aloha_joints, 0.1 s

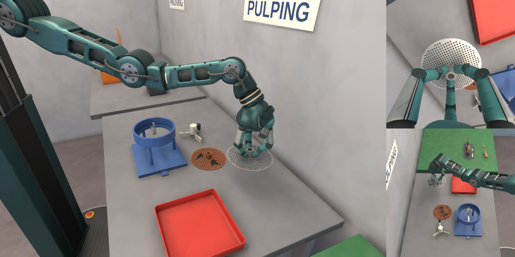R joints 17 61 38 -13 -61 -160, 694 -207 149, 0 0 -100, -82 57 0, 14, tips 0 -14 151, 14 8 151, -14 8 152. Torso joints 693. Camera 501 -715 548, 5 85 -52, 100 -7 -2
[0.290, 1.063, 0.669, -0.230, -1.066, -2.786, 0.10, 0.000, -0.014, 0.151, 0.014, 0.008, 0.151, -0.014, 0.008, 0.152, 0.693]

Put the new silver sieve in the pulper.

[0.290, 1.062, 0.650, -0.233, -1.046, -2.781, 0.00, 0.000, 0.005, 0.140, -0.011, -0.007, 0.133, 0.012, -0.007, 0.133, 0.721]
